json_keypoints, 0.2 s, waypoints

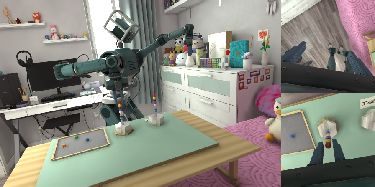R 216 -474 959, 0 0 -100, 76 65 0, 24. L 517 294 1135, 0 0 -100, 0 -100 0, 110. Base. Camera 649 -1224 1197, -37 90 -24, 93 35 -11
{"right": {"points": [215.9, -473.7, 1079.2, 199.2, -488.0, 959.2, 232.4, -459.4, 959.2]}, "left": {"points": [516.9, 294.5, 1254.8, 517.0, 229.4, 1134.9, 516.9, 359.4, 1134.8]}, "base": [0.0, 0.0, 0.000]}

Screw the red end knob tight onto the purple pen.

{"right": {"points": [216.0, -473.7, 1079.1, 208.4, -494.2, 959.1, 223.5, -453.1, 959.1]}, "left": {"points": [516.8, 294.6, 1254.3, 517.0, 229.5, 1134.3, 516.7, 359.5, 1134.2]}}
